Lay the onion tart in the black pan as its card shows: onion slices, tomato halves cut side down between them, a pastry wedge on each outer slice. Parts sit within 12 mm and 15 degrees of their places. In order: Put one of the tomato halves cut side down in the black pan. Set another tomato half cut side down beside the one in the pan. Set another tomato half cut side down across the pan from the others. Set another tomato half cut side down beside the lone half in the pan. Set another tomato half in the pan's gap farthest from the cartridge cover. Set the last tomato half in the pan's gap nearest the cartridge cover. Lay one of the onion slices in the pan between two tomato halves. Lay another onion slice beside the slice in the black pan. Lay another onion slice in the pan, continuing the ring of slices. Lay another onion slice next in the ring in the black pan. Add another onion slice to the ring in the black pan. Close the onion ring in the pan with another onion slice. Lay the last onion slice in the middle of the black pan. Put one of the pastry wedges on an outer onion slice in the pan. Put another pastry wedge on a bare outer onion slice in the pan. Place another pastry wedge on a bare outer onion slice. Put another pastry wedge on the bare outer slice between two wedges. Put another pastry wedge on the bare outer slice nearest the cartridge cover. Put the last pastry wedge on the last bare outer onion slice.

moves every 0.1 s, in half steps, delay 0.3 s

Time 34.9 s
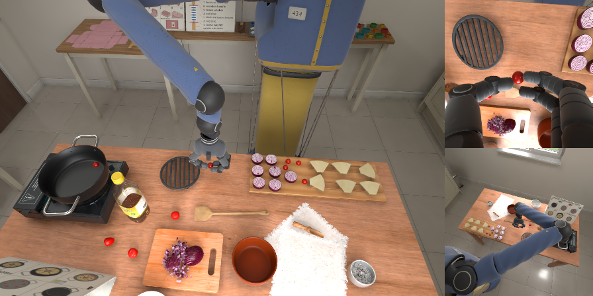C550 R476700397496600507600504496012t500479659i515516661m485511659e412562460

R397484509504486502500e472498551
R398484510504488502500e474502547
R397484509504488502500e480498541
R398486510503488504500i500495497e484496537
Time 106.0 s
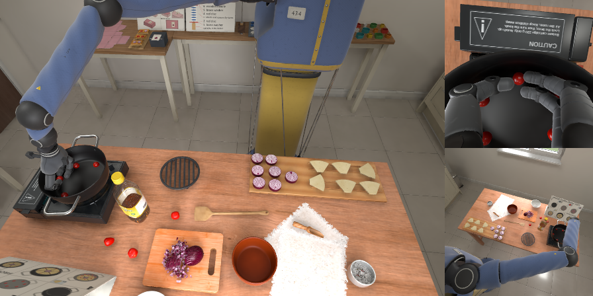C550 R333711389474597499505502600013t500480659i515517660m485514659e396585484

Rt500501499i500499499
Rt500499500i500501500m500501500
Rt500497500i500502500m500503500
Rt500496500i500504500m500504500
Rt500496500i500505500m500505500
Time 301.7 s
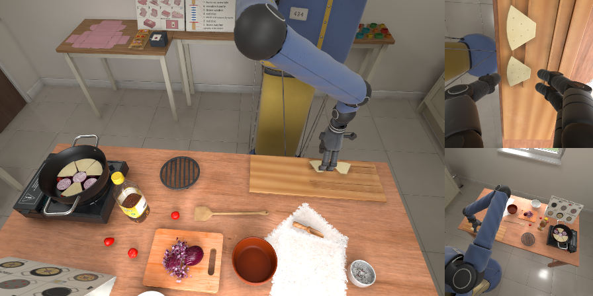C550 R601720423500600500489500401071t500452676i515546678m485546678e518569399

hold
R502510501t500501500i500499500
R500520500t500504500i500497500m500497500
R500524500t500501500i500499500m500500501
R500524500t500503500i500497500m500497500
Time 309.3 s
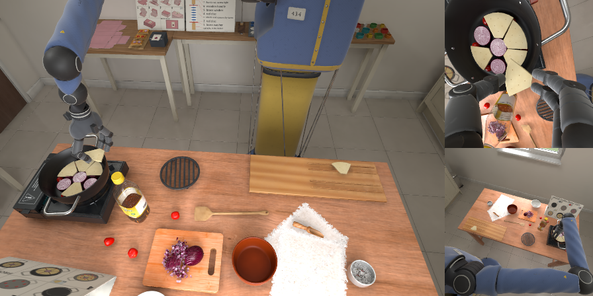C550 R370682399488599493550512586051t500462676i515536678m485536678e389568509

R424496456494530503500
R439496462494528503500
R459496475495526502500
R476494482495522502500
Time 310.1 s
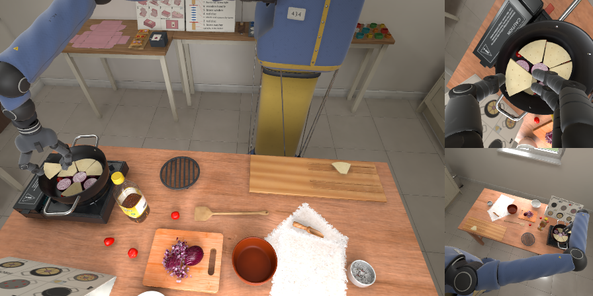C550 R340682383486599491582516554051t500462676i515536678m485536678e395569489

hold
hold
hold
R505494503
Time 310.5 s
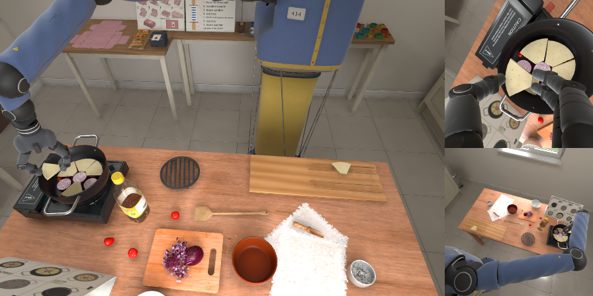C550 R340682383486599491583517554051t500462676i515536678m485536678e395569489

hold
hold
hold
R504514502
R503532504
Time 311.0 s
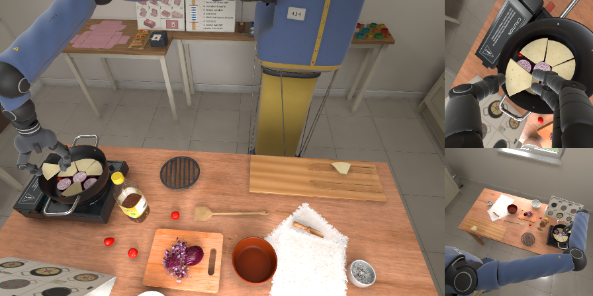C550 R341682383486599491583517554051t500462676i515536678m485536678e395569490

R502542505e502540485
R503540504e502542485
R502540505
R503536504
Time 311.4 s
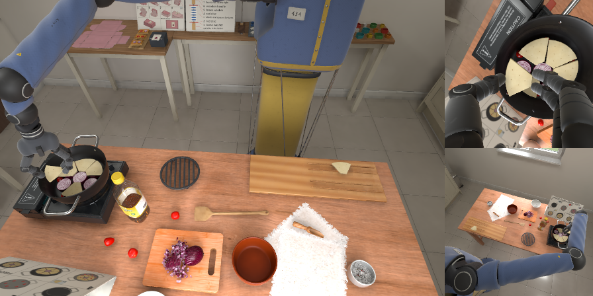C550 R341688383486599491583517554051t500462676i515536678m485536678e395573489

R505528503
R505518503
R504510502
R503504504
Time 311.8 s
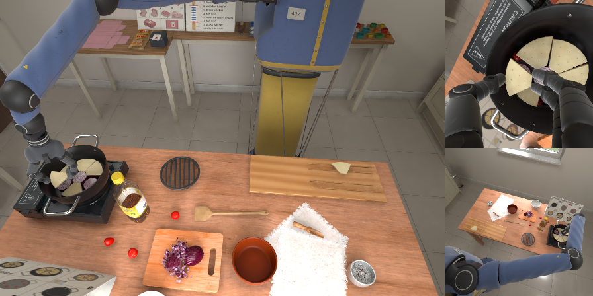C550 R341697383486599491583517554051t500462676i515536678m485536678e395578488

hold
R503496504
R502496501
hold
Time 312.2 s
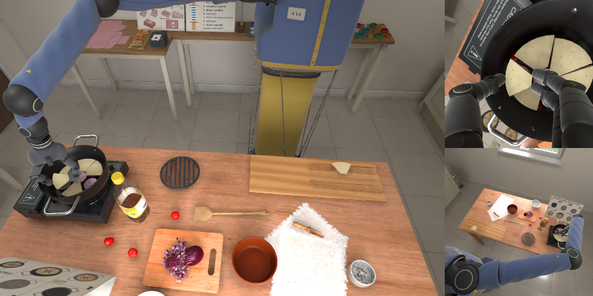C550 R341699383486599491583517554051t500462676i515536678m485536678e395579488

Rt500503500i500498500
Rt500501500i500499500m500499500
Rt500499500i500501500m500501500
Rt500498500i500502500m500502500
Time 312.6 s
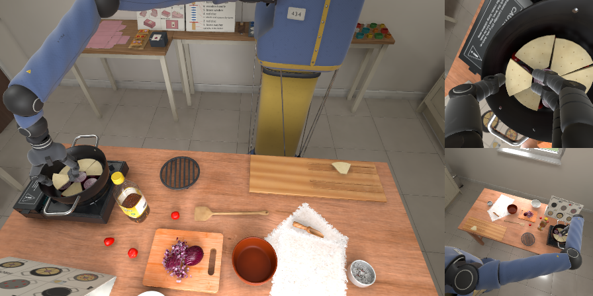C550 R340699383486599491583517554051t500462676i515536678m485536678e395579488

Rt500497500i500504500m500504500
Rt500496500i500505500m500505500
Rt500496500i500505500
Rm500503500
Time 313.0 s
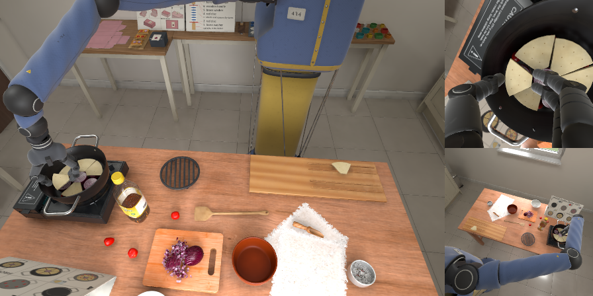C550 R340699383486599491583517554056t500460676i515538678m485538678e395579488

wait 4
R505494503
R505488503
R504478502
R503458504
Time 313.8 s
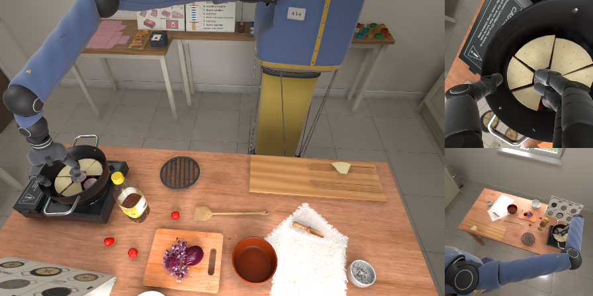C550 R340699383486599491583517554064t500456676i515542678m485543678e395579488

R509442505500498500500
R542442514503490499500
R581454527504482500500e490480535
R601466533504476502500e487484545
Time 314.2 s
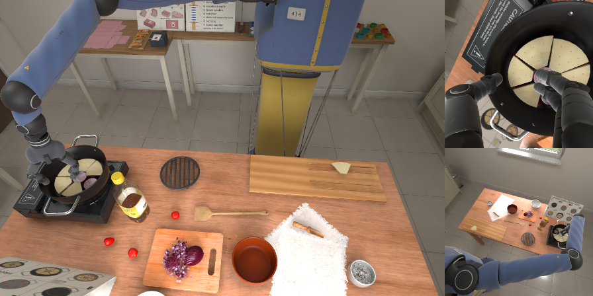C550 R341693383486599491583517554064t500456676i515542678m485543678e394576490

R604476535504474500500e489488540
R605484533505472498500
R608486532507470499500
R607486534507466499500
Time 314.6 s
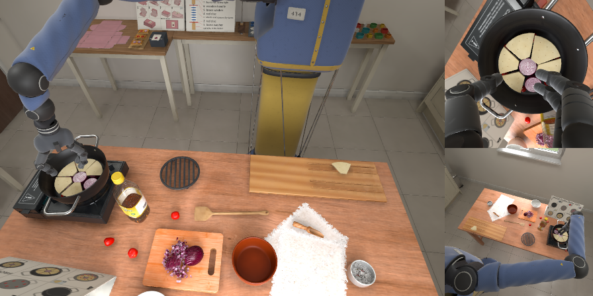C550 R357684389485598490574517565064t500456676i515542678m485543678e391571502

R607486534507464499500
R609488535507464499500e498494517
R607490534507464499500
R608490532507460499500
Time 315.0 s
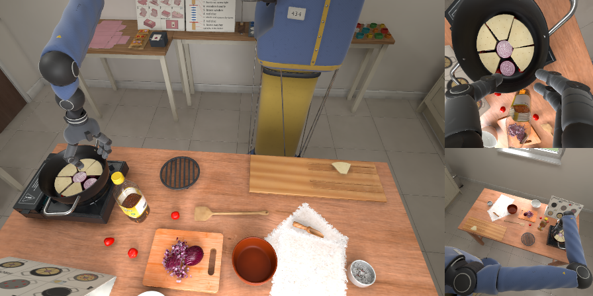C550 R380682396487599491556515581064t500456676i515542678m485543678e389571510

R608490532509458500500
R609490535509458500500
R608492532507458499500e502494492
R610494533507454499500e503486490
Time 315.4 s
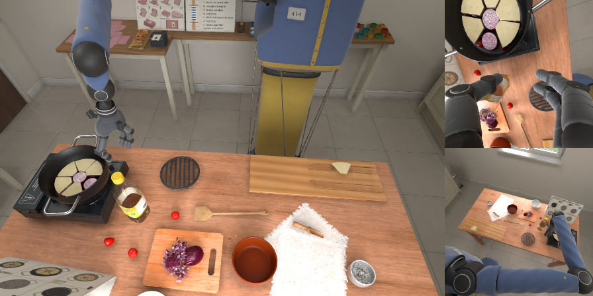C550 R402680403487599491530512595064t500456676i515542678m485543678e388570513

R611494531507454499500
R610496529509454500500
R609498526509452500500
R611500522507450499500e512488458
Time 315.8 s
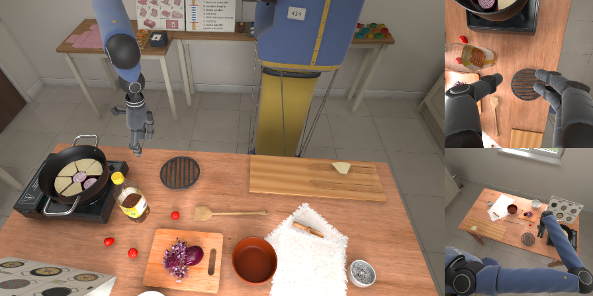C550 R425679411489599492498508600064t500456676i515542678m485543678e389568510

R612504521507450499500e516482450
R615506520507450499500e519484440
R613508519507450499500e521490436
R612508516507450499500e528486429
